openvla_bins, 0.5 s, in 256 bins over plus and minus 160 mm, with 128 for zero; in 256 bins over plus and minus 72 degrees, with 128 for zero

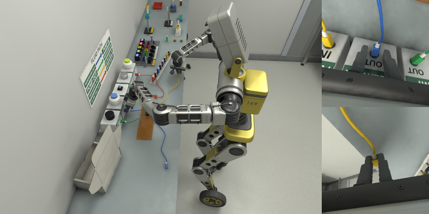R 137 -261 1634, 15 33 93, -95 -21 23, 13. L -211 9 1370, -40 59 70, -11 73 -68, 32. Base. Camera 1047, -3 -69 -72

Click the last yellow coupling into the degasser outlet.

101 105 88 127 105 104 0 161 100 86 128 113 112 74 128 128 128
